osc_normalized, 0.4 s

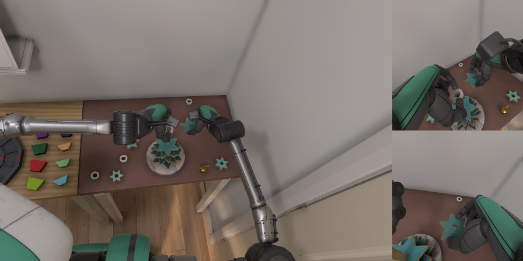R 536 -360 950, 7 40 -91, 98 -17 0, 27, tips 15 16 124, 15 72 125, 6 45 63, -10 43 57, -21 42 52. L 467 -282 1023, -4 -42 -90, -100 9 1, 10, tips 18 -28 107, 18 -63 108, 6 -45 63, -10 -43 56, -22 -42 51. Base. Camera 103 -249 1667, 49 -15 -86, -3 -99 15

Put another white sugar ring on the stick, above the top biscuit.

[0.000, 0.000, 0.000, 0.000, 0.000, 0.000, 0.75, 0.006, 0.008, 0.002, 0.001, -0.018, 0.000, 0.000, 0.000, -0.007, 0.000, 0.000, 0.000, 0.000, 0.000, 0.000, -0.002, -0.007, -0.152, 0.000, 0.000, 0.000, 1.00, 0.000, 0.000, 0.000, 0.000, 0.000, 0.000, 0.000, 0.000, 0.000, 0.000, 0.000, 0.000, 0.000, 0.000, 0.000, 0.000, 0.000, 0.000]
